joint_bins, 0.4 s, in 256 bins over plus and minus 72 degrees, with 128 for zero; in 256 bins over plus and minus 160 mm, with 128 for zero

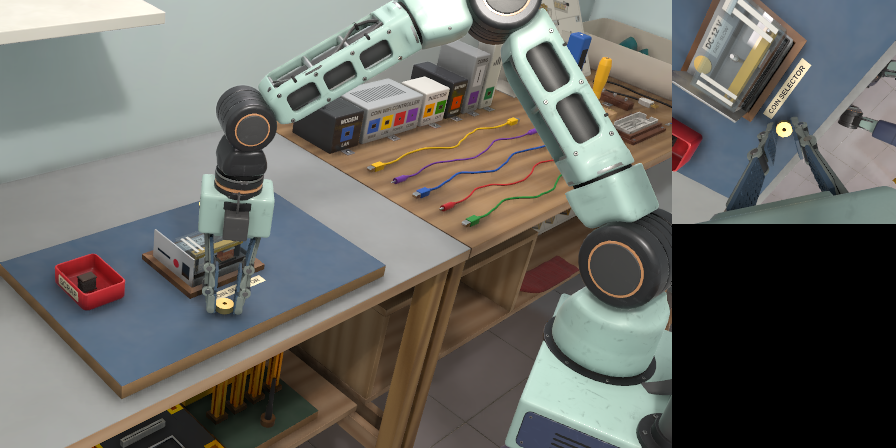R joints 21 45 49 98 -40 56 -78, 530 119 47, 1 0 -100, -86 -52 -1, 25. Torso joints 285. Camera 83 977 757, 29 -81 -50, -90 -41 15

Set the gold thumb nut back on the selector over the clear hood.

134 127 136 124 127 136 112 0 128
